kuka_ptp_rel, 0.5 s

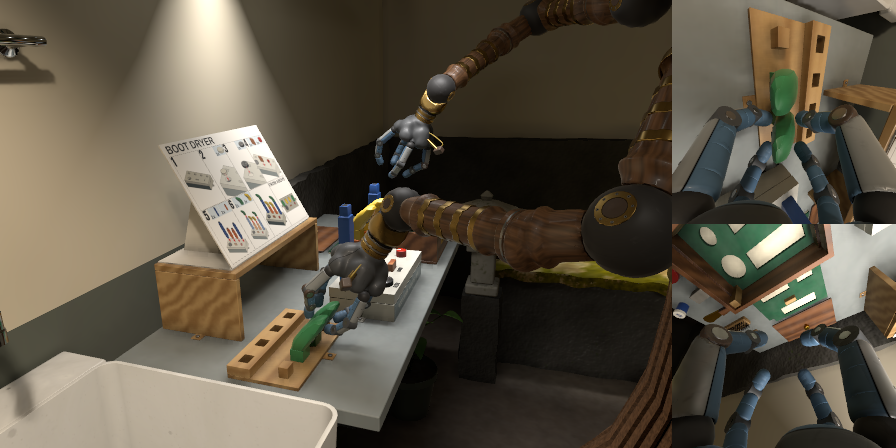R joints 71 93 -120 118 40 -56 60, 680 -458 269, 51 -18 -84, 85 21 48, 70, tips 0 -45 178, 45 0 179, 0 45 179, -45 0 179. L joints 67 44 -108 102 16 -61 -87, 712 221 80, 57 -3 -82, 62 67 41, 52, tips 0 36 179, 36 0 179, 0 -35 179, -36 0 179. Torso joints 542. Base. Camera 416 1149 555, 27 -92 -28, -96 -27 -3

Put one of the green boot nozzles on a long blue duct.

R: GRIP(69.7)
L: PTP_REL {A1 -0.33, A2 -0.07, A3 0.16, A4 -0.63, A5 0.00, A6 0.39, A7 -0.03}
L: GRIP(40.9)
L: SET_thumb({thumb_x 0.0, thumb_y -5.4, thumb_z 0.0})
L: SET_index({index_x -5.6, index_y 0.3, index_z 0.0})
L: SET_middle({middle_x 0.0, middle_y 5.1, middle_z 0.0})
L: SET_ring({ring_x 5.2, ring_y 0.1, ring_z 0.1})
